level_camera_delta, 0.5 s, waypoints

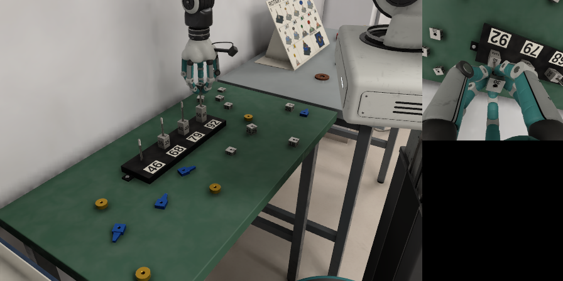R -39 465 1057, 0 100 0, -94 0 -33, 21, tips 0 -16 146, 17 -5 147, 12 17 147, -10 15 146, -15 -5 146. Base. Camera 599, -1 53 85, 100 2 0

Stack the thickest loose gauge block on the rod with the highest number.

R500544500500500500485t501511494i478509486m486479485r515482485l512512491 B500500500
